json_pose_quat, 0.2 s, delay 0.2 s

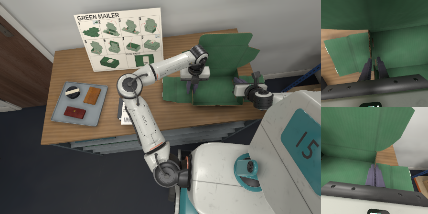R 530 -77 47, 74 9 -67, 12 -99 0, 2. L 455 157 27, -10 -1 -99, 12 -99 0, 21. Base. Camera 46 234 819, 35 9 -93, 11 -99 -5
{"right": {"position": [0.530, -0.077, 0.047], "rotation": [0.024, -0.912, -0.054, -0.407], "gripper": 0.002}, "left": {"position": [0.455, 0.157, 0.027], "rotation": [0.004, 0.997, 0.058, -0.052], "gripper": 0.021}, "base": [0.000, 0.000, 0.000]}

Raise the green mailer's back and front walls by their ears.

{"right": {"position": [0.527, -0.076, 0.036], "rotation": [0.024, -0.919, -0.060, -0.389], "gripper": 0.000}, "left": {"position": [0.456, 0.167, 0.094], "rotation": [0.006, 0.997, 0.059, -0.046], "gripper": 0.017}}
